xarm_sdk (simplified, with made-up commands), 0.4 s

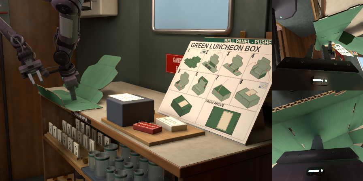R 452 -25 867, 29 27 -92, 12 94 32, 0. L 359 203 911, 6 -82 -57, 93 -17 34, 26. Base. Camera -57 -1397 1161, 51 84 -18, 86 -52 0
right.set_servo_cartesian([452.1, -24.6, 867.0, 161.0, 13.8, 168.3])
right.set_gripper_position(0)
left.set_servo_cartesian([359.2, 203.4, 911.1, 149.2, 48.5, 55.9])
left.set_gripper_position(203)
base.move(0.0, 0.0, 0.0)

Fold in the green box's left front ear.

right.set_servo_cartesian([450.9, -25.3, 861.6, 161.1, 13.5, 168.4])
right.set_gripper_position(2)
left.set_servo_cartesian([352.5, 204.6, 905.9, 156.7, 45.0, 69.0])
left.set_gripper_position(2)
